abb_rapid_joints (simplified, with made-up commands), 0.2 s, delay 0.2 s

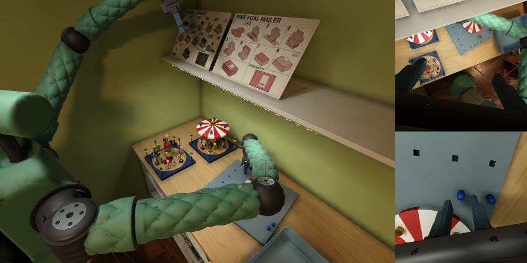R joints 88 40 -106 77 -88 72 -70, 920 -311 65, 0 0 -100, 96 29 0, 30. L joints 131 22 -87 75 127 -95 18, 739 -30 831, 12 -33 -94, -71 -69 15, 110. Torso joints 730. Base. Camera 88 -685 968, 60 55 -58, 66 -75 -4
T_ROB_R: MoveAbsJ [87.9,40.2,-106.3,77.3,-88.3,72.2,-70.0], v10, fine, tool0;
T_ROB_R: g_MoveTo 29.6;
T_ROB_L: MoveAbsJ [130.9,22.4,-87.0,74.8,126.7,-95.0,18.0], v10, fine, tool0;
T_ROB_L: g_MoveTo 110.0;
Set_torso [729.5];
Set_base [0.0,0.0,0.0];

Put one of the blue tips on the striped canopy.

T_ROB_R: MoveAbsJ [86.4,39.6,-107.4,75.9,-88.0,69.7,-70.6], v80, fine, tool0;
T_ROB_L: MoveAbsJ [130.9,22.3,-87.0,74.6,126.7,-95.2,17.9], v10, fine, tool0;
Set_torso [727.9];
